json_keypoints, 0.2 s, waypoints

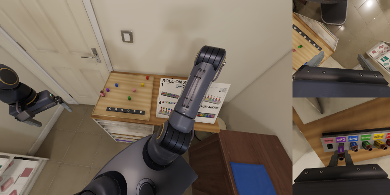R 283 -726 92, 9 -12 -99, 81 59 0, 20. L 413 166 324, 0 0 -100, 0 100 0, 110. Base. Head -35 55. Camera 31 -43 739, 47 -33 -82, -58 -82 0
{"right": {"points": [272.3, -712.1, 211.2, 266.6, -737.8, 92.4, 298.7, -714.3, 92.5]}, "left": {"points": [413.4, 166.0, 444.0, 413.2, 231.1, 324.1, 413.2, 101.1, 324.0]}, "base": [0.0, 0.0, 0.000], "head": [-0.615, 0.961]}

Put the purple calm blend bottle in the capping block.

{"right": {"points": [273.0, -711.6, 209.0, 275.3, -731.5, 90.2, 291.4, -719.7, 90.3]}, "left": {"points": [413.5, 165.8, 444.0, 413.4, 230.8, 324.0, 413.4, 100.8, 324.0]}, "base": [0.0, -0.4, 0.001], "head": [-0.609, 0.960]}
